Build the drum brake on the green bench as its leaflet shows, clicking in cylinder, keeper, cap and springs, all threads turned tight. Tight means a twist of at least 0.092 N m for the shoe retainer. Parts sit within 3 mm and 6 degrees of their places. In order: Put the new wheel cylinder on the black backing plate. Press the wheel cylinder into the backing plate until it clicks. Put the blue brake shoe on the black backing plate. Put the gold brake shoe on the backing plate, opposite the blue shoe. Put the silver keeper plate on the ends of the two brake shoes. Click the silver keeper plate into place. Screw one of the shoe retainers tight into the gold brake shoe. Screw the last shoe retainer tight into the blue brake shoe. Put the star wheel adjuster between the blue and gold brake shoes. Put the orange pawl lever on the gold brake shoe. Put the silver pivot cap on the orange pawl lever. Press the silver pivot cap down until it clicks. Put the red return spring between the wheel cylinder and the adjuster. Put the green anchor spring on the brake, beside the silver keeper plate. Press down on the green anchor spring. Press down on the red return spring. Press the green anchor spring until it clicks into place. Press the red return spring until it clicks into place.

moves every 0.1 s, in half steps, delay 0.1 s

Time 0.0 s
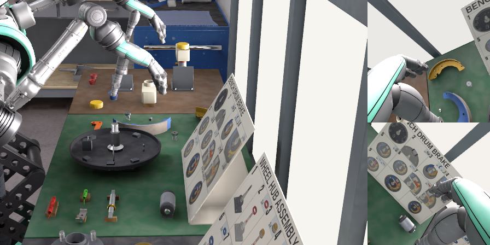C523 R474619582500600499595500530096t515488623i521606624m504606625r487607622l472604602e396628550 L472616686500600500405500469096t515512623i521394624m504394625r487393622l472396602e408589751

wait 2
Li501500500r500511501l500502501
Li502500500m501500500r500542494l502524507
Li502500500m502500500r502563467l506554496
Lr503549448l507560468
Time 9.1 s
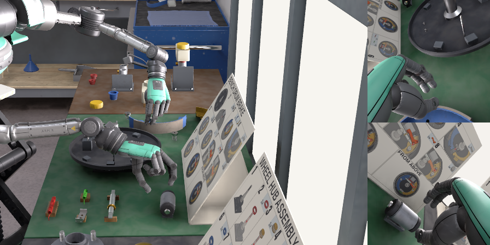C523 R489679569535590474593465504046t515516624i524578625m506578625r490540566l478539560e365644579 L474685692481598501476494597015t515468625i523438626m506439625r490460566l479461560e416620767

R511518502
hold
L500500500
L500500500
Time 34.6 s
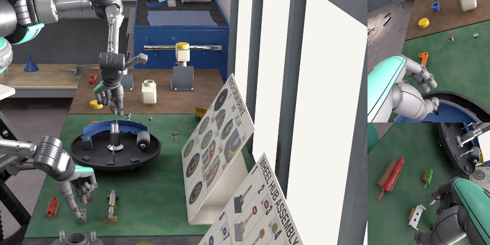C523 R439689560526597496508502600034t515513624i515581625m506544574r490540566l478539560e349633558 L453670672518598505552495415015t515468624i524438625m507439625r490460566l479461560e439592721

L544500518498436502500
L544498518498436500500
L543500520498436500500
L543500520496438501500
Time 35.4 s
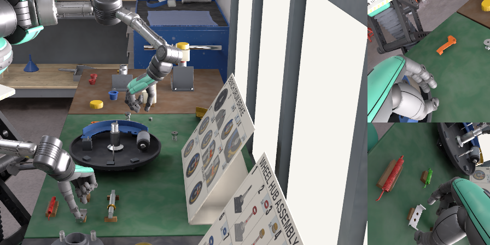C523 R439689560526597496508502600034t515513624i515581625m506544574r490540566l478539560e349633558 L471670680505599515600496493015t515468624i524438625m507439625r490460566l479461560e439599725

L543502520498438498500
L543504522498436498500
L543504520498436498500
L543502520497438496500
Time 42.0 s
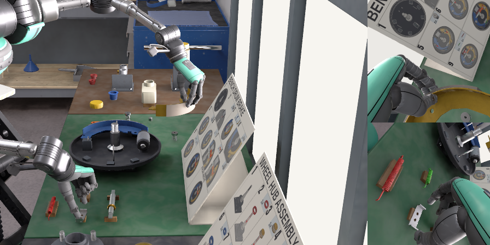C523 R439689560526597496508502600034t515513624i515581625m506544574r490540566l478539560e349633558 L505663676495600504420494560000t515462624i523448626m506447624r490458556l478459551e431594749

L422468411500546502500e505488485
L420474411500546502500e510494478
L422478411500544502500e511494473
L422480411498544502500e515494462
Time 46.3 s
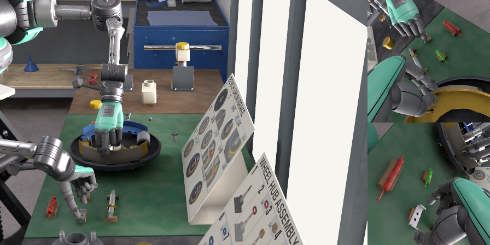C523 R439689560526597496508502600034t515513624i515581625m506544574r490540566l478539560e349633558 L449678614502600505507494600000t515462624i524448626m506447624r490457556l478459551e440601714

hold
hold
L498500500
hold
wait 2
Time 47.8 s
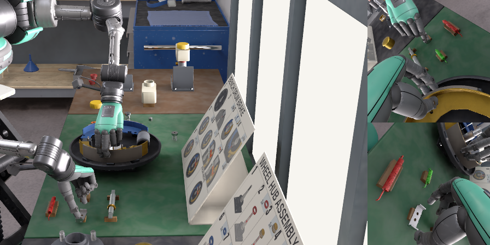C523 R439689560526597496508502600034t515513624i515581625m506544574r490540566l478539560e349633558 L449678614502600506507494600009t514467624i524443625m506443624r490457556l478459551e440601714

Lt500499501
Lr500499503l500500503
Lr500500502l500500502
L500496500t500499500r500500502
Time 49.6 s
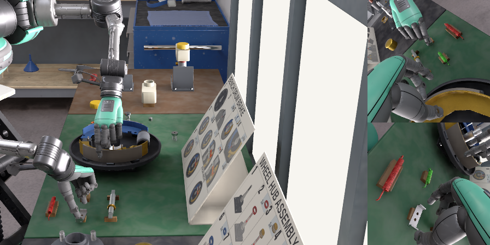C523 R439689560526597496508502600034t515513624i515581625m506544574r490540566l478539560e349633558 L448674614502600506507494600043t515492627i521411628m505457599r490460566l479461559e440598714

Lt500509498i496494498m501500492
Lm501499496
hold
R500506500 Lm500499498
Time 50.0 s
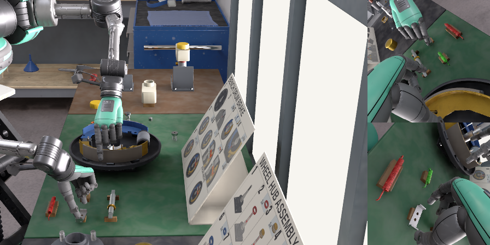C523 R439689560526597496508502600034t515513624i515581625m506544574r490540566l478539560e349633558 L448674614502600506507494600071t515512623i515396624m506457576r490460566l479461559e440598714

R502516502
R502522502500498502500
R500522500
R500514500500500500500
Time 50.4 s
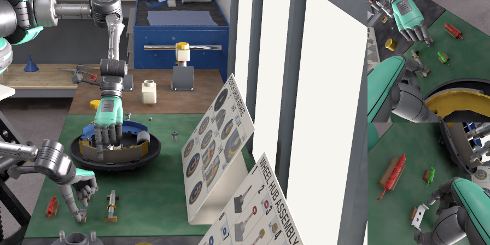C523 R439692560525597496508502600034t515513624i515581625m506544574r490540566l478539560e350634559 L448674614502600506507494600072t515512623i515396624m506456574r490460566l479461559e440598714

hold
hold
hold
hold
Rt500506500i500495500 L503478504500494500500t500491501i500505501
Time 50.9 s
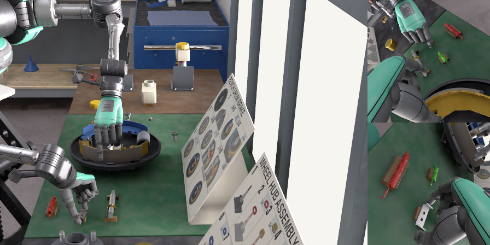C523 R439694560525597496508502600034t515513624i515581625m506544574r490540566l478539560e351635559 L448674614502600506507494600072t515512623i515396624m506456574r490460566l479461559e440598714

L508456511500486500500t500486501i500511501
Ri500495500 L520442529498472500500t500486501i500512500
Rt500504500i500496500 L532442549498458500500i500508499
Rt500502500i500497500 L546456571498446500500i500508499e486450566
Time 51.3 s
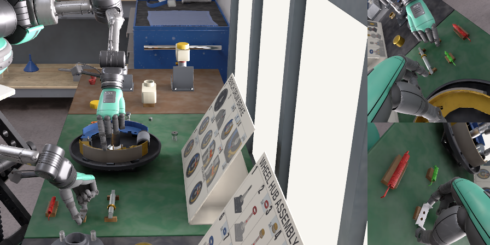C523 R440694560525597496508502600028t515517624i515577625m506544574r490540566l478539560e351635559 L451667617501600505496495600053t515500626i515408626m506456574r490460566l479461559e439594718

Rt501506499i501494499m500500498r500500498l501500498 L557478587500440500500t500498498i500512500
R500500502t501511498i501489498m500500497r500500497 L563496594500438500500t500492499i500513500
R500498502m500500497r500500497l501500497 L563508594498440500500t500488500i500512500
R500490500t500512498i501489498m501500497r500500497 L562518592498440500500t500488500i500510500e484504554
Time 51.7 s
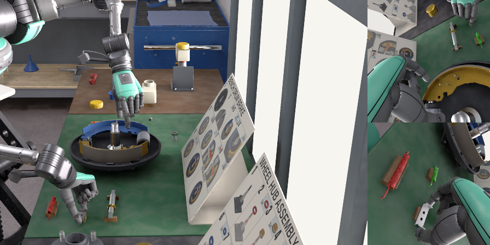C523 R440694560525597496508502600026t515519624i515575625m506544572r490540564l479539558e351635559 L462661634500600504455496589040t515493624i515421625m506456574r490460566l479461559e436587733

R498478502m501500497r500500497l501500498 L562524592500438500500t500489500i500504500
R498460511m500500497r500500497l500500498 L562530592500438500500t500491500i500503500
R496446523500498500500m500500497r500500497l500500498 L560536590500438500500t500499500i500504500
R495436550500496500500 L558540589500438500500t500501500i500502500
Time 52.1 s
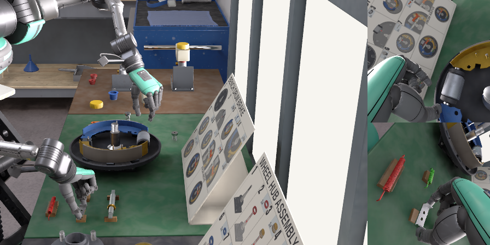C523 R439690561525597496508502600025t515519624i515575625m507544569r490540561l479539555e349634558 L476665653498600502421497561021t515479624i515429625m506457574r490460566l479461559e433589745

R492436577500494500500m500500497r500501497l500501498 L557544587500440498500t500501500i499500500
R489444594500494500500 L557552585500440498500t500495499i500503499m500500499
R488452600502494500500t501511498m500500497l500501498e493494493 L554556581500440498500t500498500i499500500m500500501
R489460604 L545554567502452498500t500499500i500501500m500500501
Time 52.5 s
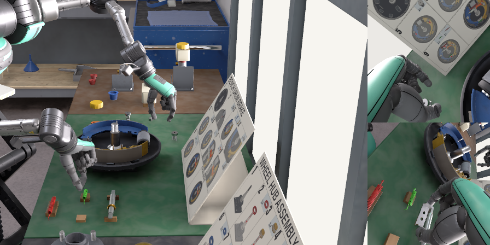C523 R438677575526597496504503600025t515519624i515575625m506544565r490541558l479540553e346632556 L488675672497600500402497520020t515478624i515431625m506456574r490460566l479461559e431595749

R490468606502496500500m500501498r500501499l500501499 L534552551502468500500t500496499i500505499m500500499r500500499l500500499
R488476610500494500500 L522544532500484500500t500500501i500501500m500500499r500500501l500501500
R488478610500494502500 L512534518t500496500i500504500r500500499
R489482612502494500500r499501499 L503518507t500501501i500497501m500500501r500500501l500500501
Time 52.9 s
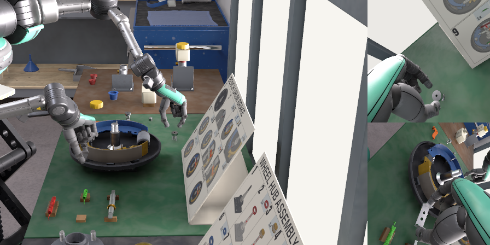C523 R436670598526596497501503600026t515519624i515575625m506545563r490541557l478541551e347633556 L496686683498600500400498494015t515475624i515434625m506457573r490460565l479461559e432599748

R489488612502494500500 Li500497500
R487496612500494500500 Lt500501500
R488502608500494500500e534508528
R490512596
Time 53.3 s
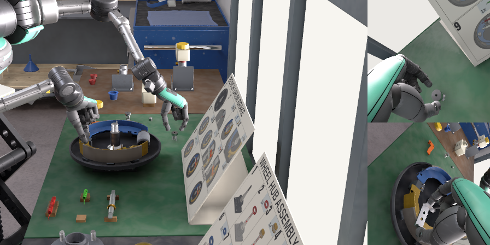C523 R434667622526596498497503600026t515519624i515575625m506545562r490542556l478541551e353635561 L496689684498600500400498494017t515476625i515432625m506457574r490460566l478461560e432600748

R492520575502498500500
R493526550502498500500
R495524525
R498516509
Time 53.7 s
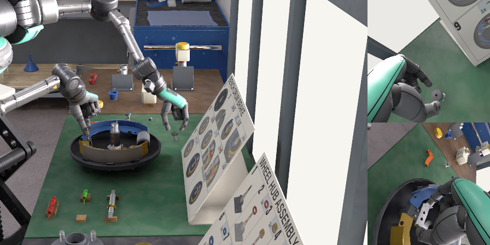C523 R433671638526597499495503600026t515519624i515575625m506545562r490542556l478541551e358638567 L496689684498600500400498494017t515475624i515431625m506457574r490460566l478461560e432600748

hold
hold
R500498500
hold
R502500500501500504500
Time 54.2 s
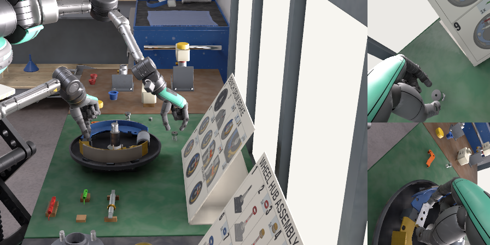C523 R432673640526596499495503600026t515519624i515575625m506545562r490542556l478541551e358639567 L496689684498600500400498494017t515475624i515431625m506457574r490460566l478461560e432600748

R504502497501500506500
R502504498
R500506500500500502500
R500508500
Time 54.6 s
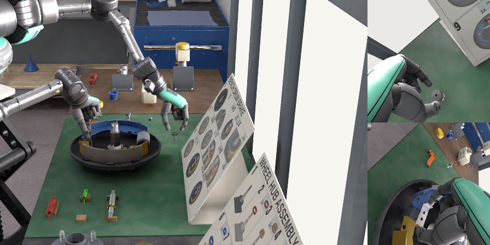C523 R433674639524597500495502600026t515519624i515575625m506545562r490542556l478541551e359639568 L496689684498600500400498494017t515475624i515431625m506457574r490460566l478461560e432600748

R500506500
R500506500
R500508500
R500506500
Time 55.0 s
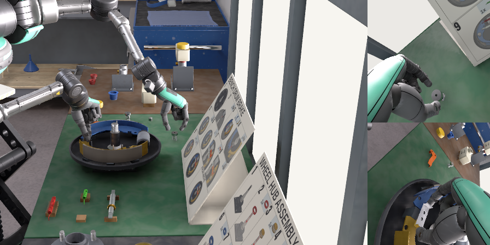C523 R433676639523597500494502600026t515519624i515575625m506545562r490542556l478541551e359639568 L496689684498600500400498494017t515475624i515431625m506457574r490460566l478461560e432600748

R500504500
hold
hold
hold
Rt501506499i500494499
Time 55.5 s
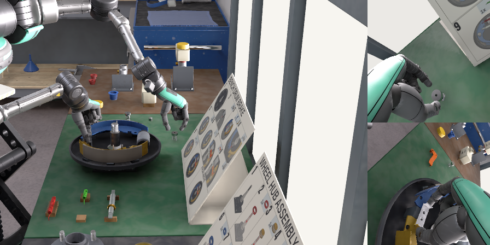C523 R433677639523597500494502600026t515519624i515575625m506545562r490542556l478541551e359640568 L496689684498600500400498494017t515475624i515431625m506457574r490460566l478461560e432600748

Rt500501500i500499500
Rt500499500i500501500
Rt500498500i501502500
Rt500498500i500502500
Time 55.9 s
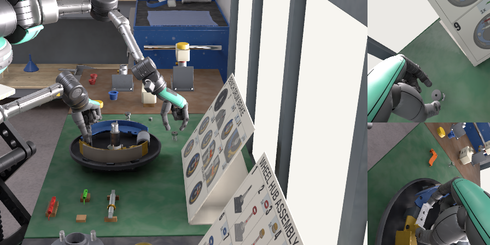C523 R433677639523597500494502600028t515517624i515577625m506545562r490542556l478541551e359640568 L496689684498600500400498494017t515475624i515431625m506457574r490460566l478461560e432600748

Rt500498500i500502500
Rt500497500m500499502r500499502l500500502
Rt500498500m500499506r500499504
R498496500m500500507l501498505
R498492500i500501500m500500506r500499506l500499503
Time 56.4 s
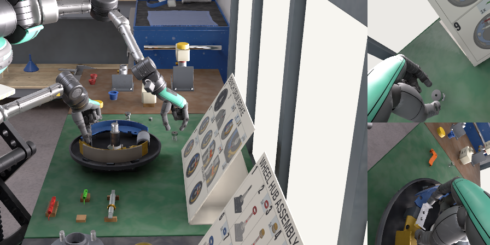C523 R433677639523597500494502600032t515514624i515579625m506544565r490541558l478541553e359640568 L496689684498600500400498494017t515475624i515431625m506457574r490460566l478461560e432600748

R500488500m500500506l501498504
R500482500r500499505
R500480500r500500502l501499503
R500482500r500500502
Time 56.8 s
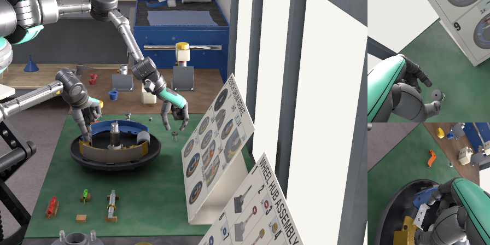C523 R433674639523597500494502600032t515514624i515580625m506544573r490540564l479539558e359639568 L496689684498600500400498494017t515475624i515431625m506457574r490460566l478461560e432600748

R500488500
hold
hold
hold
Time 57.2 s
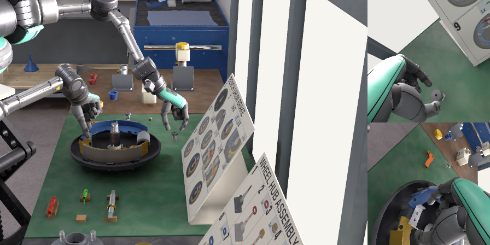C523 R433672639523597500495502600032t515514624i515580625m506544574r490540566l479539559e360638568 L496689684498600500400498494017t515475624i515431625m506457574r490460566l478461560e432600748

hold
hold
R498502500
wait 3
R502500502499500515500t500506500i500495500
R505500503497500529500t500511500i500489500
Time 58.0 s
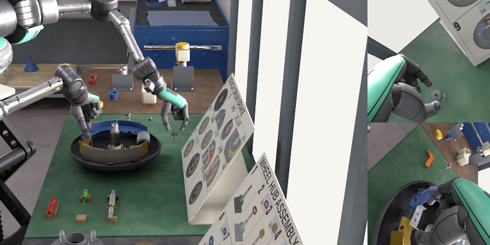C523 R433672639523597500494502600032t515514624i515580625m506544574r490540566l479539559e359638568 L496689684498600500400498494017t515475624i515431625m506457574r490460566l478461560e432600748

R505498505496500533500t500503500i500497500
R505500503497500527500t501507499i501494499m500500498r500501498l500501498
R502502502499500515500t500502500i500497500m500500501r500501500l500501500
R500504500t500503500r500500501l500500501
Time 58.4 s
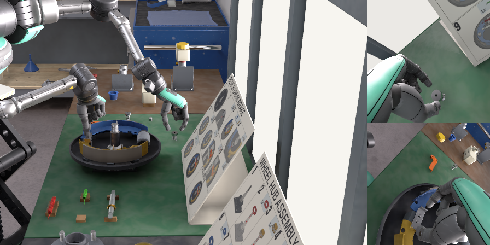C523 R433672640502600498494502600022t515522624i516572625m506544573r490540566l479539559e367636573 L496689684498600500400498494017t515475624i515431625m506457574r490460566l478461560e432600748

R500512498t499498501i499502501
R500518500t500504500i500497500m500500499r500500499l501500500
R500518500t500501500i500498500m499500500r500500499
R500520500t500504499i500496499
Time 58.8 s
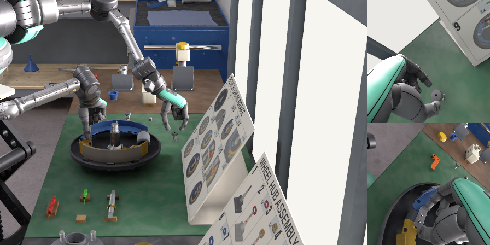C523 R433674640501600498494502600019t515523624i515570625m507544574r490540566l479539560e367636574 L496688684498600500400498495017t515475624i515431625m506457574r490460566l478461560e432600748

R500526498t501509498i501492498m500500498r500500498l500500498
R502530498t501513498i501489498m500500497r500500497l500500497
R502530498m500500497r500500497
Rm500500497r500500497l501500498
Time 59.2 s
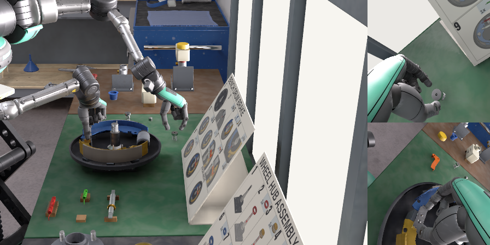C523 R433675640502600498494502600017t516523624i515568625m506544572r490540564l479539557e367637574 L496688684498600500400498494017t515475624i515431625m506457574r490460566l478461560e432600748

R502524498m500500497r500500497l501501498
R499514496
R500498498m500500497r500500497l500500498
R500482498
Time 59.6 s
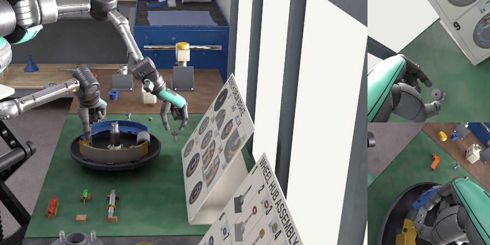C523 R433675640501600497494503600017t515524624i515568625m506544569r490540561l479540555e367637574 L496689684498600500400498495017t515475624i515431625m506457574r490460566l478461560e432600748

R498474500t500509498i501492498m500500497r500501497l500500498
R498474500t500503499i501495499m500500497l500501498
R498488500t499492502i499507502m500500506r500500505l500499505
Rl500499505
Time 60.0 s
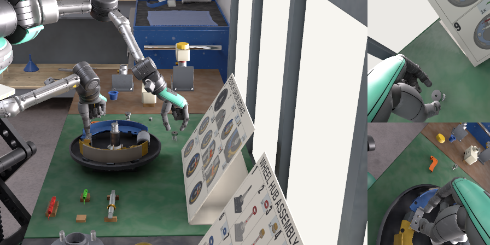C523 R433671640501600498494502600004t516533623i516561624m506544565r490541557l479540552e368635574 L496688684498600500400498494017t515475624i515431625m506457574r490460566l478461560e432600748

Ri499505501
R500500500t500498500m500500502r500500502l500500502
Rm500500502r500500502
Rm500500502r500500502l501500502
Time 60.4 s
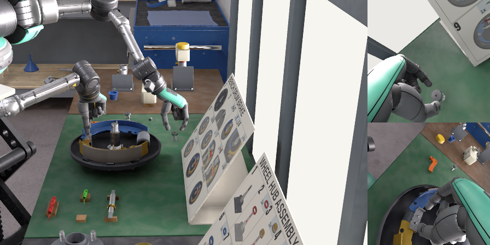C523 R433670640501600498494502600015t515525625i515569626m506543572r490540564l478539558e368635574 L496689684498600500400498494017t515475624i515431625m506457574r490460566l478461560e432600748

Rm500500502r500500502
hold
Rt500496501i500505501m500501504
Rt500485502i501514502m499503520
Rt500475501i504522501m498524542
Rt501472499i506525499m497551545
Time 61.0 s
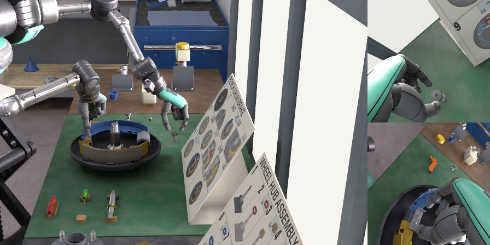C523 R433670640501600498494502600024t515520626i515575627m506543581r490540566l479539559e368635574 L496689684498600500400498494017t515475624i515431625m506457574r490460566l478461560e432600748

Rt501480498i506519498m501558528
Rt500487497i505511498m502539508
Ri503507498m502517499
hold
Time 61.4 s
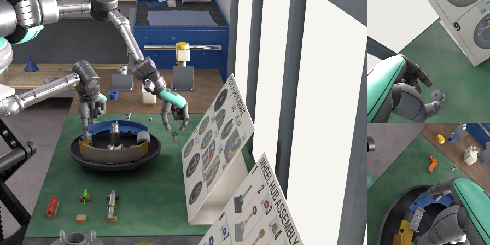C523 R433670640501600498494502600096t515491624i522602626m505602627r490540566l479539559e368635574 L496689684498600500400498494017t515475624i515431625m506457574r490460566l478461560e432600748

L500500500
L500510502
L500518502
L500520500
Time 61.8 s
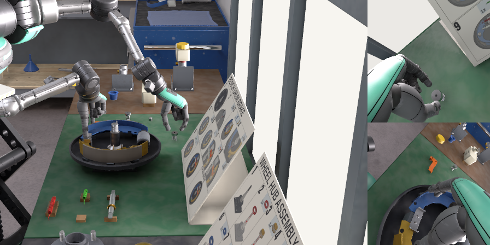C523 R433670640501600498494502600096t515488623i524606624m506607625r490540566l479539559e368635574 L496689684498600500400498494017t515475624i515431625m506457574r490460566l478461560e433601748

L500516500
L500510500
hold
hold
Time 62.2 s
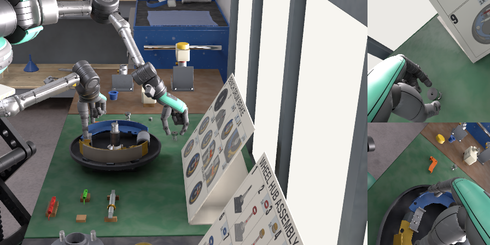C523 R433670640501600498494502600096t515488623i524606624m506607625r490540566l479539559e368635574 L497693685498600500400498494017t515475624i515431625m506457574r490460566l478461560e433602747

hold
R504484489502508500500t500510501i500495501m500494500 Lt500495500i500504500
R509472474504518499500t500515501i500489501m500488500
R517472452506532497500t500514501i500488501m500488500 Lt500495500i500504500
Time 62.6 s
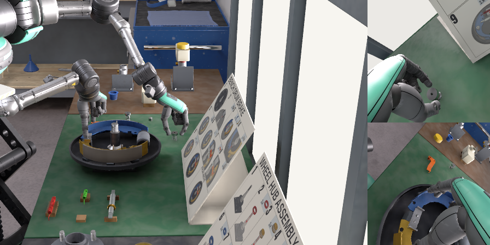C523 R433668638501600499498501600093t515494624i524602625m506603625r490540566l479539559e367635573 L497693685498600500400498495013t515473624i515433625m506457574r490460566l478461560e433602747

R525484436507546497500t500512500i500489500m500488500 Lt500496500i500504500
R532496421509556496500t500513500i500489500m500488500 Lt500496500i500504500
R533504414509560494500t500513500i500489500m500488500 Lt500500499i500501500
R533512414509562492500t500512500i500489500m500488500 Lt500495498i500505498m500500499r500500499l501500499
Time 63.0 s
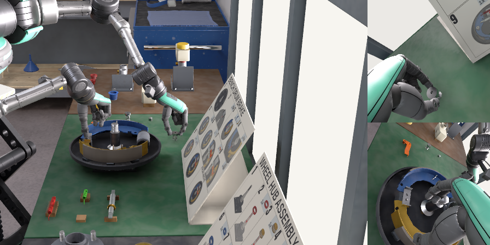C523 R439666624504600504533495594060t515511624i524586626m506586625r490540566l479539559e359635566 L496693685498600500400498495009t515470625i515436626m506457574r490460566l478461560e433602747

R533516414506562491500t500510500i500489500m501488500 Lt501490497i502510497m500500497r500500497l501500497
R533520414506562489500t500509500i500488500m501488500 Lt501486496i502513496
R533524416506562489500t500508500i500488500m500488500 L498498500m500500497r500500497l501500497
R531530419504562489500t500503499i500497499m500498499 L498490500m500500497r500500497l501500497
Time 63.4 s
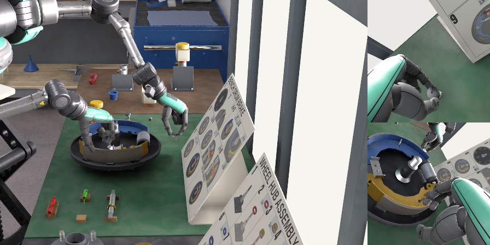C523 R446669606513599505571487569032t515524625i524571626m507571625r490540566l479539559e347637559 L496693685498600500400498495007t515468624i516437625m506457572r490460564l479461557e433602747

R530534421502562489500t500499500i500498500m500499500 L500478500t501492498i501507498m500500497r500500497
R530536423500562488500t500500499i500498500m500499500 L497460494500504500500t500495499i500505499m500500497r500500497l500500498
R529540427500560488500t500507499i499494500m500495500r500500499l500500499 L491442487500508500500m500500497r500500497l500499498
R525544436500554488500t500501500i500498500m500498500r499500500l500500501 L480428469500512500500m500500497r500499498e494468509
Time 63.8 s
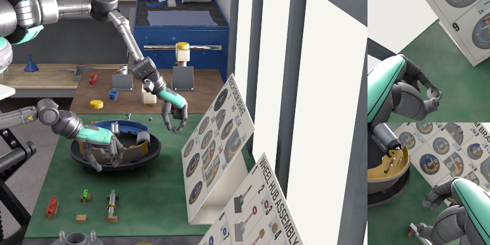C523 R453676588522597499593479531026t515526624i524567626m506567625r490540566l479539559e340640558 L496687684498600500400498496007t515469624i515437625m506456568r490460560l479461554e432601748

R521546449498542490500t500501500i500498500m500499500l500500501 L466422451500518500500t501494499l500499499
R514542467497524494500t501506499i500496499m500497499r500500499l500500499e501518514 L455428433500520502500t501493498i501507498m500499498r500499499l500499499
R509536482t500500501i500499500m500499500r501500500l500500499 L449440422500520502500
R505522493498502500500i500502500m500501500 L445454413500520500500i501506498r499499499
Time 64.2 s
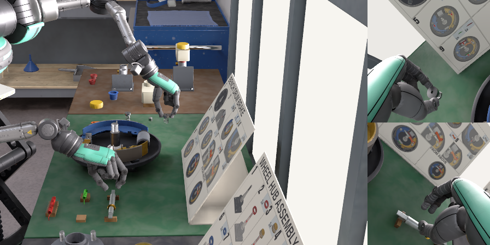C523 R457685578527596492596474507016t516532623i523562625m506564625r490540565l479539559e338646561 L488671672498600500400498509008t515469624i515437625m507456565r490459558l479459552e431595749

Rr500500501l500500501 L442466411500520500500t500494499e517482458
Rt500499500 L440472410500522500500r500499499e517478450
L440478410500522500500e517480442
L440484408500520500500i501506499
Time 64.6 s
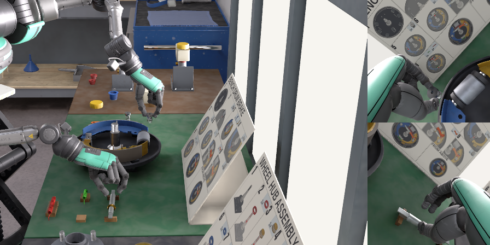C523 R457687578526596491596474507022t515529625i524565625m506566625r490540566l478539560e338646562 L476664653498600501403498524008t515469624i515437625m507455564r490458557l479459552e435591741

L437490406500520502500t501493498
L439494406500520502500
L440500410498520500500e511498427
L446506421498516500500e506496434
